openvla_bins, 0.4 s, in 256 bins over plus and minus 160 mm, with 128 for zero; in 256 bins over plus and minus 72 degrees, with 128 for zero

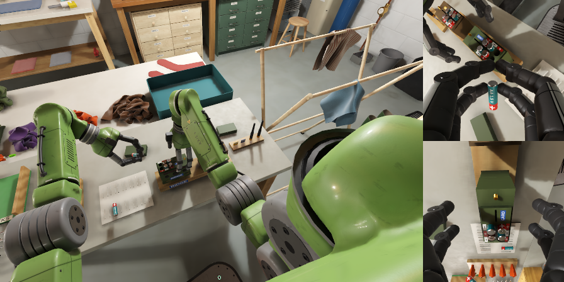R -126 58 757, -19 67 72, 39 72 -57, 100, tips 18 -58 147, 18 58 147, -18 58 146, -18 -58 146. L -258 52 691, 65 44 62, -38 89 -24, 0, tips 18 9 145, 18 -6 144, -18 -13 146, -18 12 146. Base. Camera 1624, 0 -62 -79

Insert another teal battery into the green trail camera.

128 129 128 128 128 128 202 128 128 128 128 128 128 128 128 128 128 128 128 142 124 127 119 139 81 0 128 128 128 128 128 128 128 128 128 128 128 128 128 128 128
